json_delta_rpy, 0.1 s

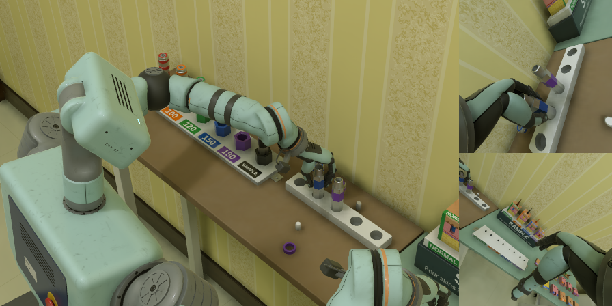R 317 -472 329, 0 0 -100, 100 0 0, 81, tips 13 -10 103, 18 89 104, 3 90 105. L 569 23 61, 0 -1 -100, -93 38 0, 15, tips 12 -24 104, 20 -53 106, 6 -50 104. Base. Camera -212 -875 1237, 39 63 -67, 82 -57 -5

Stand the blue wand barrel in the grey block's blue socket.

{"left": {"grip": 0.00}}
